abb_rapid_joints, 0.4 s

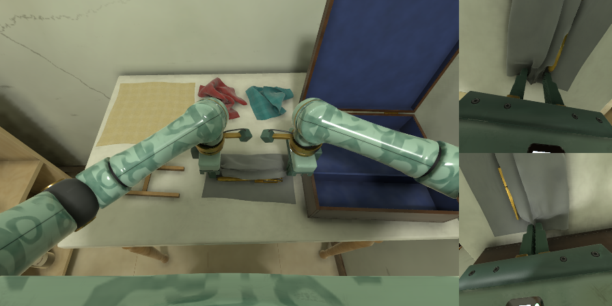R joints 54 38 -71 105 91 -109 7, 416 -169 22, -1 0 -100, 100 -1 -1, 3. L joints 44 12 -58 93 84 -130 16, 423 46 20, 1 1 -100, -100 1 -1, 30. Torso joints 344. Base. Head 0 58. Camera 133 0 565, 53 0 -85, 0 -100 0
T_ROB_R: MoveAbsJ [53.5,37.8,-71.0,105.2,91.0,-108.9,7.1], vmax, fine, tool0;
T_ROB_R: g_MoveTo 3.3;
T_ROB_L: MoveAbsJ [43.9,12.1,-58.1,93.5,84.5,-129.8,16.0], vmax, fine, tool0;
T_ROB_L: g_MoveTo 29.8;
Set_torso [343.7];
Set_base [0.0,0.0,0.0];
Set_head [0.0,58.0];

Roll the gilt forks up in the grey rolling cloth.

T_ROB_R: MoveAbsJ [53.6,37.8,-71.0,105.1,91.2,-108.9,7.1], vmax, fine, tool0;
T_ROB_R: g_MoveTo 30.3;
T_ROB_L: MoveAbsJ [43.8,12.0,-58.0,93.3,84.3,-129.5,15.8], vmax, fine, tool0;
